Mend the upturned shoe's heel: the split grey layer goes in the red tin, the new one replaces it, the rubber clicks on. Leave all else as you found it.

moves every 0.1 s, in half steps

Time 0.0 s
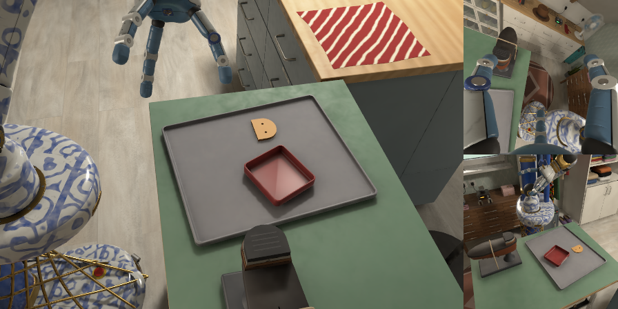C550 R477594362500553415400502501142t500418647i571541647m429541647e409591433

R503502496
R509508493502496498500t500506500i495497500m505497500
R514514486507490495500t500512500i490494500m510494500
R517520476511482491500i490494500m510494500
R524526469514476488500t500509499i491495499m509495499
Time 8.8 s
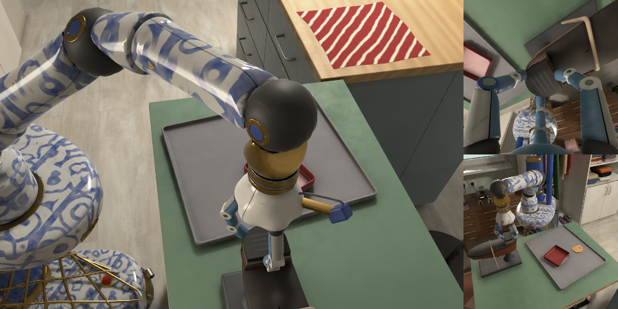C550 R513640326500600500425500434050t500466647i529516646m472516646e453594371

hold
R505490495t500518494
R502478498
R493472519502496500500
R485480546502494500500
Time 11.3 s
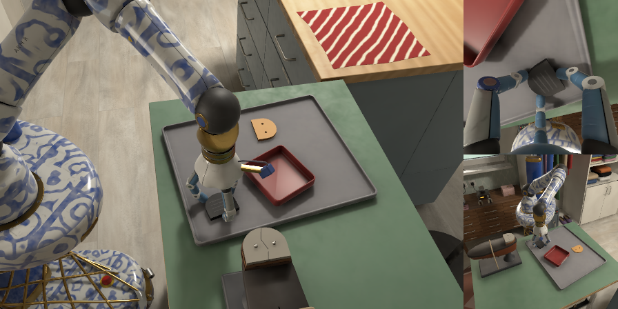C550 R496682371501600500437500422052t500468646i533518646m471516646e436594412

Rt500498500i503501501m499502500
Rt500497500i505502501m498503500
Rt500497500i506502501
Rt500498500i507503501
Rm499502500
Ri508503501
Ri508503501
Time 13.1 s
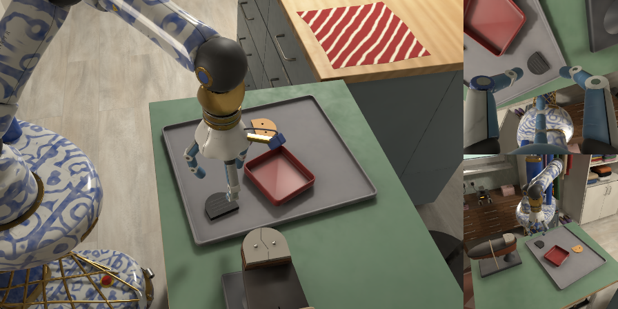C550 R498653365501600500433501426067t500459646i537521647m464521647e432586407

R521410448502508502500
R527420435500508502500
R533434422500508500500
R539458407500508500500
R542478399500506500500
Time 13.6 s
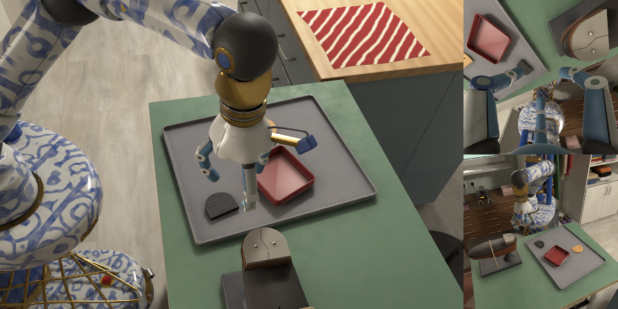C550 R505635346500600500428500431067t500459646i536521647m464521647e441585390

R543496397500506500500
R540504403500506500500
R533508422500506500500
R526508445
R516506470500502498500
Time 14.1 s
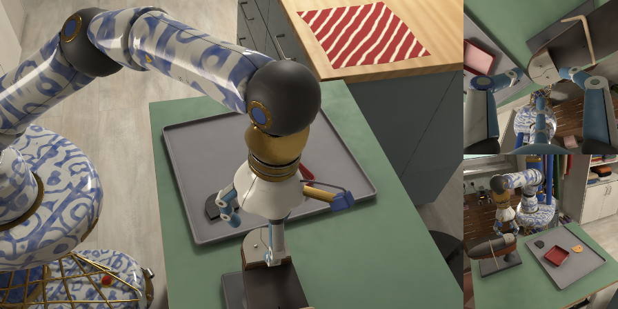C550 R513635327499600500425499434067t500459646i536521647m464521647e453593370

hold
R505502495
hold
hold
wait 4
R507504493
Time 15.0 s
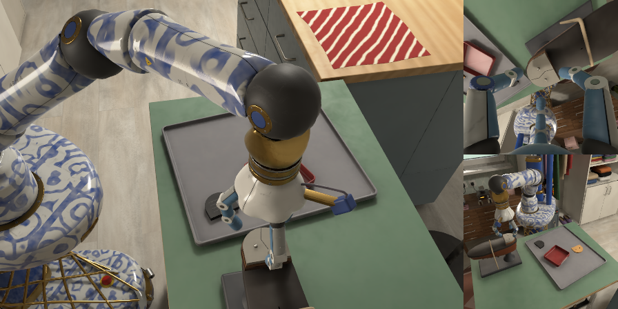C550 R513635326500600500425500434067t500459646i536521647m464521647e453593369

R509504491
hold
hold
hold
R506518497
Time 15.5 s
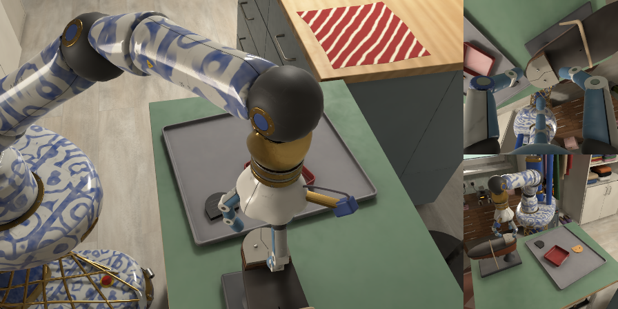C550 R514635325500600500425500434067t500459646i536521647m464521647e453594368

R507534495
R506536497
R505530497
R503518496
hold
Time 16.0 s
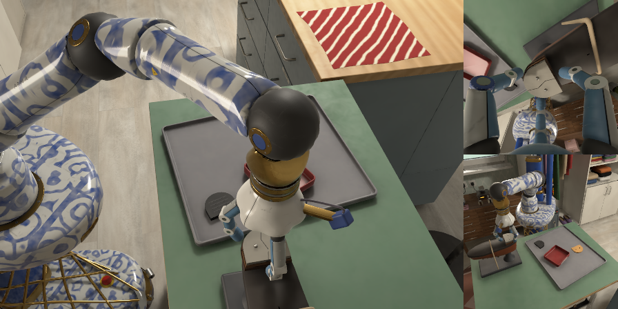C550 R514642325500600500425500434067t500459646i536521647m464521647e454595371

hold
Rt500502501i497498500m502499500
Rt500508501i492496500m507496500
Rt500511500i489494500m510494500
Rt500513500i489494500m510494500
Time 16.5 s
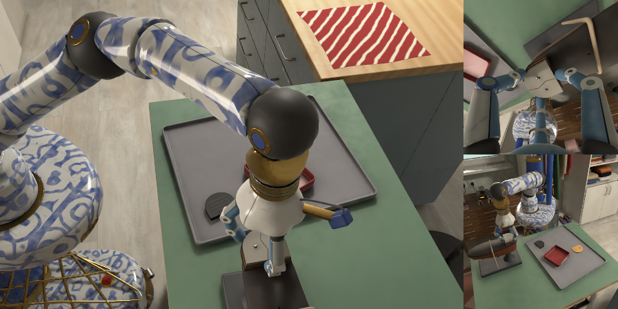C550 R514642326500600500425500434055t500465647i529517647m468519647e454595371

Rt500499500i489494500m499500500
R505504495t500506498i494496498m507496498
Rt500512495i488493494m514492494
Rt500517494i485491492m520489492
Rm519490493
hold
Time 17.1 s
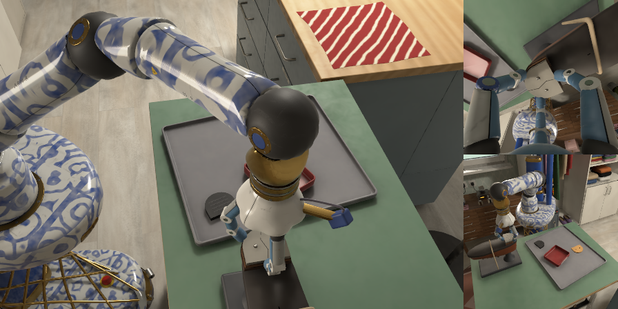C550 R514642326500600500425500434052t500466647i528517646m469518646e454595371

hold
R505492495
R505482495
R506474501500498500500
R509472511
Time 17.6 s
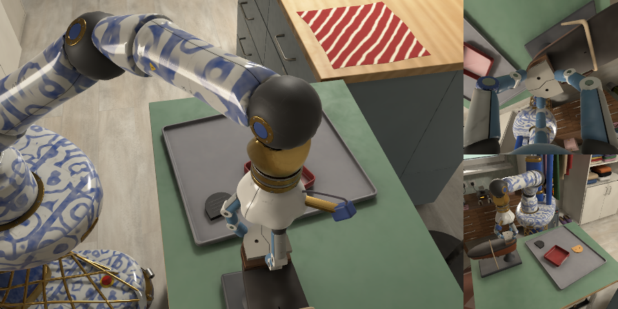C550 R514638326500600500425500434052t500466646i528517646m469518646e454594370

R515482540500496500500
R518494571500494500500
R522502590e474482583
R521506594502496500500
R522514592502494500500
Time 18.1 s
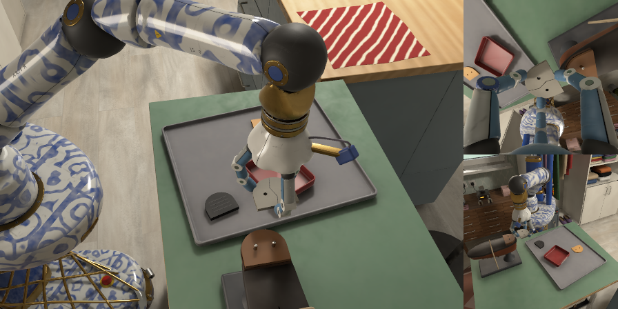C550 R518636348500600500428500430052t500466646i528517646m469518646e451592380

R522524592502494502500
R520538588500494502500t500514496i483490493m517489494
R519550581500494500500
R518560577502494500500
R518566571502494500500
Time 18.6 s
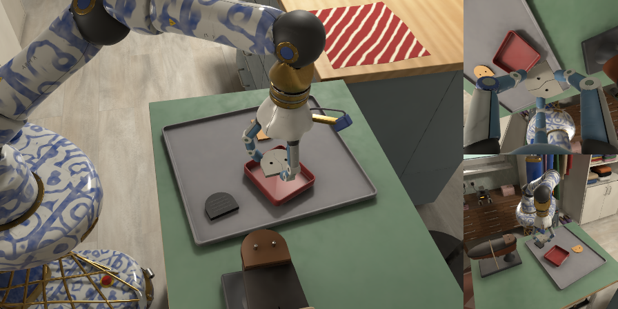C550 R523648371500600500432500427052t500466646i528517646m469518646e449596394

R517572567500494500500
R514574562500494500500
R512576556502494500500
R512574546502494498500
R508562531500496498500
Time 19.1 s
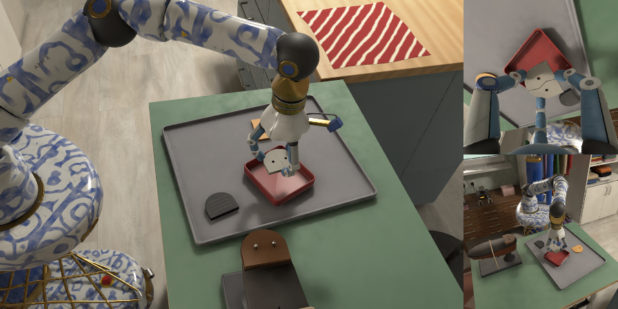C550 R526666387500600501436500423052t500466646i528517646m469518646e449604404

R504546513500498500500
R504526503500498500500
hold
hold
hold
hold
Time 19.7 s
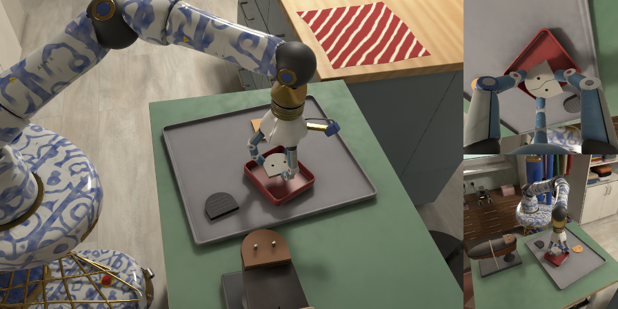C550 R526672389500600500437500422052t500466646i528517646m469518646e449606407

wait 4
R498504498
hold
hold
hold
R501516496
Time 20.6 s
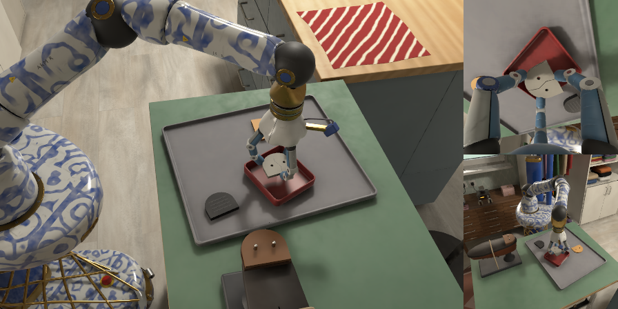C550 R526672389500600500437500422052t500466646i528517646m469518646e449606407

R496528497500498500500
R498532498
R500530498
R500528498
R500526498t500510497i488492496m513492496
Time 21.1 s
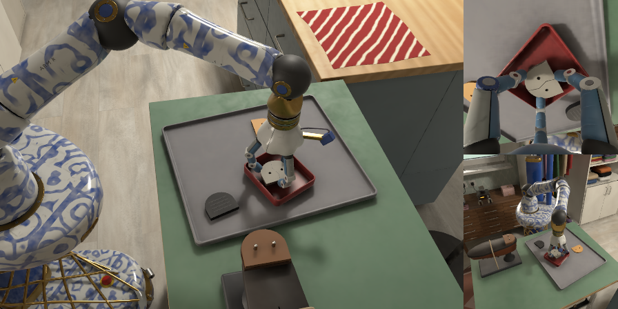C550 R525679389500600500438500422052t500466646i528517646m469518646e449609409

R501518496t500504499i496497499m505497499
Rt500499500i501500500m499500500
Rt500499500i501501500m499501500
Rt500499500i501501500m498501500
Rt500498500i502501500m498501500
Rt500498500i502502500m497502500
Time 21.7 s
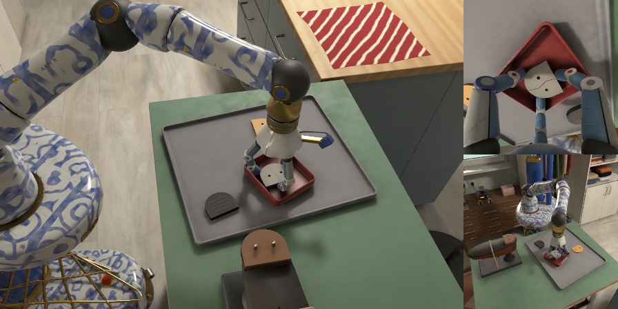C550 R525681389500600500438500422057t500463647i530518646m467519646e449609409

Rt500498500i503502500
Rm497502500
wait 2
Ri501501500
hold
Rm499501501
hold
R502500498
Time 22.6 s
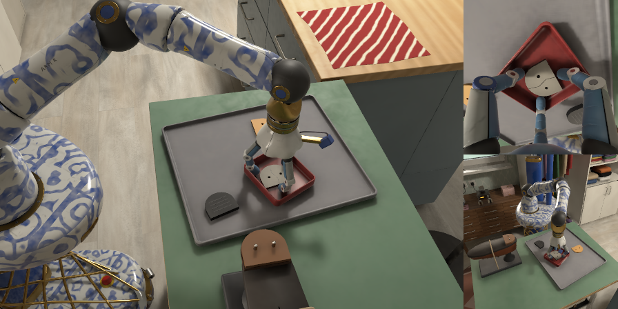C550 R525681389500600500438500422062t500461647i533520646m465520646e449609409

R502486498i499500500
R502468500500498500500t500499500i501500500
R500458512500490500500m501499500
R500458530500482500500
R496476556502478500500e474488529
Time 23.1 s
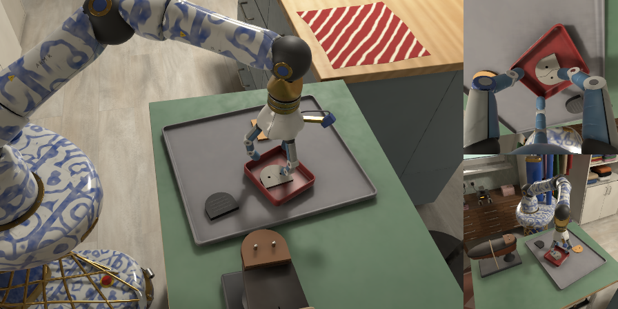C550 R525671394500600500445500416063t500461647i534520646m465520647e447606409

R495496578502476500500e472500539
R496506588500476502500e474512543
R496510588500476502500
R495516578502478500500
R494520570502480500500
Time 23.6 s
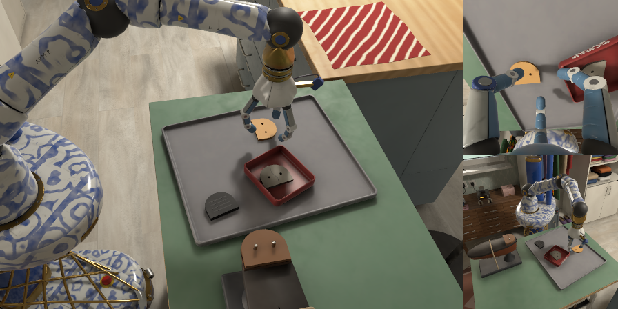C550 R523673418500600500465500406063t500461647i534520646m465520647e443607415

R497520552500484500500
R497518536500488500500
R500512516
hold
R501502496
hold
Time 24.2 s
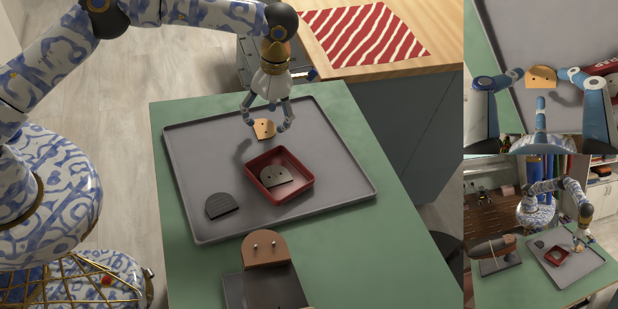C550 R522676425500600500471500404063t500461647i534520646m465520647e442609418

hold
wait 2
R499514496
R497526494
R499528496
R499522496
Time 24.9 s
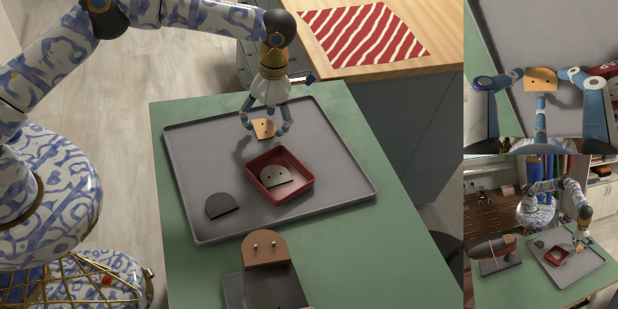C550 R522679425500600500471500404063t500461647i534520646m465520647e442610419

R501514496
R501506496
hold
Rt500503500i498499501m503498500
Rt500509500i493496501m508496500
Rt500512500i490494500m511494500
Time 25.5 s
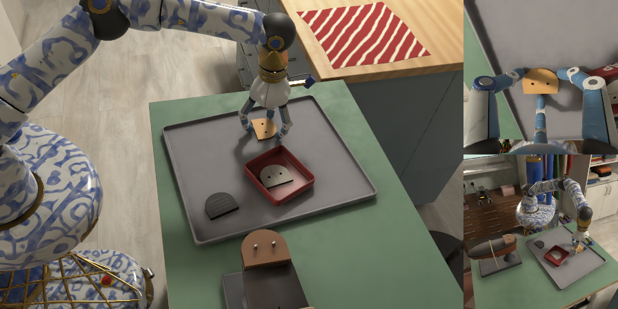C550 R522681425500600500471500404058t500463647i532519647m467519647e442611419

Rt500512500i489493500m511494500
Rt500501499i498498499m502499499
R501504496502498500500t500505498i492495497m508495497
Rt500507497i489494496m510494496
Rt500508498i488493496m511494496
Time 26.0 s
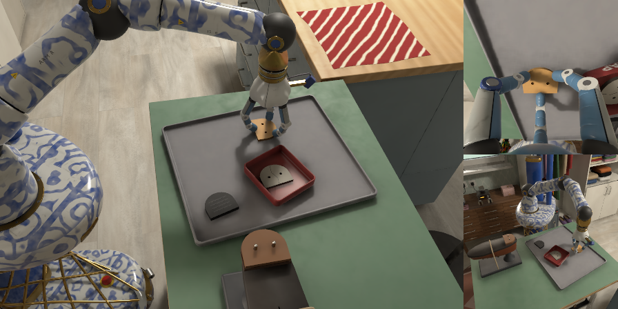C550 R522681424500600501472500404043t500472646i526515647m474514647e442610419

Rt500509498i487493496m512493496
Rt500509497i487493495
hold
R500502498500500500500m513493495
R500490498500498500500
R501472496500494500500
R501448494500486500500
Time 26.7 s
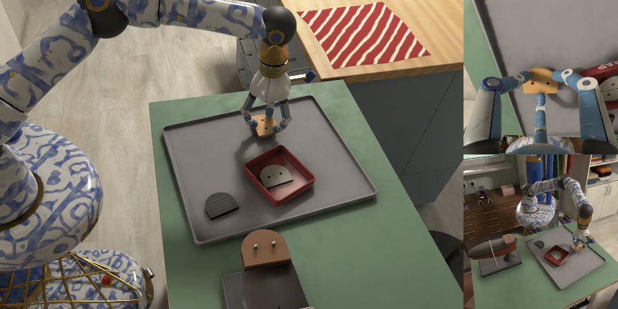C550 R522676425500600500476500403042t500472646i526515647m474515647e441609419

R500432488500476500500
R498430469500468500500
R497434447500466500500
R496442429502464502500
R493452416500462502500
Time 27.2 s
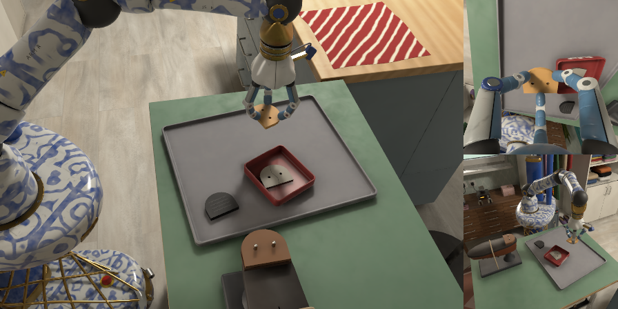C550 R521658413500600501507501400042t500472646i526515647m474515647e441600412

R494456410500462500500
R493458406500464500500e491468475
R493458402500464502500
R493458402498462502500
R495458404498462502500
